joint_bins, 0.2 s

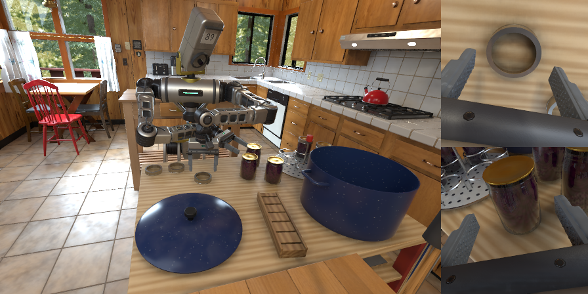R joints 60 -4 -105 112 -15 -66 -97, 290 240 75, 55 79 -26, 82 -57 0, 88. L joints 83 24 -86 94 -96 92 70, 444 59 54, 0 0 -100, -1 -100 0, 86. Torso joints 396. Base. Camera 1197 34 482, -91 11 -41, 10 99 5

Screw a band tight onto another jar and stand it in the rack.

128 123 130 115 129 136 129 203 124 128 126 127 125 125 127 198 128 128 128 128
